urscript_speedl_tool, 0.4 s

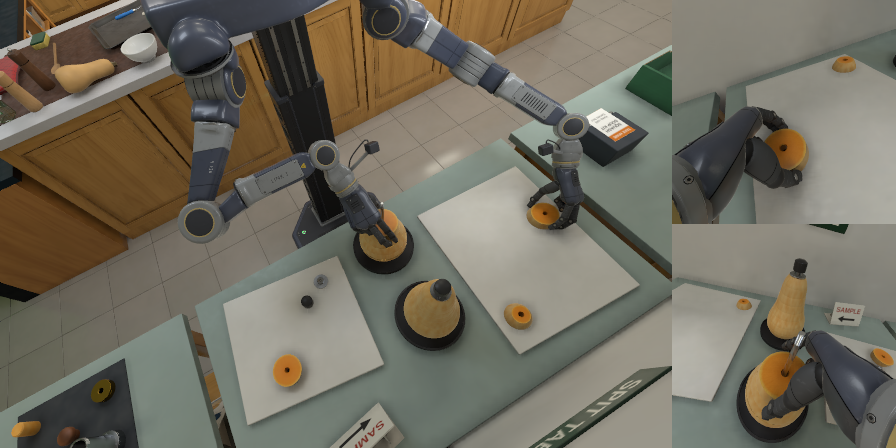R 22 723 395, 41 91 9, 26 -2 -97, 96, tips 15 -10 124, 24 102 126, 7 104 126, -10 41 65, -22 40 58. L 469 840 452, -37 91 -21, -45 3 89, 68, tips 16 -6 125, 24 -88 126, 6 -91 125, -10 -41 58, -22 -40 53. Base. Camera 866, -12 87 48, 99 14 0

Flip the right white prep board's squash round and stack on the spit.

speedl(in_tool([-0.057, 0.005, -0.115, 0.00, 0.00, 0.01]), a=5) # right
rq_move(2) # right
set_thumb([0.000, 0.006, 0.001]) # right
set_index([0.000, -0.005, 0.000]) # right
set_middle([0.000, -0.004, 0.000]) # right
set_ring([0.000, -0.003, 0.003]) # right
set_little([0.003, 0.000, 0.003]) # right
speedl(in_tool([0.099, 0.014, -0.099, -0.05, 0.01, 0.09]), a=5) # left
rq_move(113) # left
set_thumb([0.000, 0.000, 0.000]) # left
set_index([0.000, 0.000, 0.000]) # left
set_middle([0.000, 0.000, 0.000]) # left
set_ring([0.000, -0.003, -0.002]) # left
set_little([-0.001, -0.002, -0.004]) # left
set_base([0.000, 0.000, 0.000])
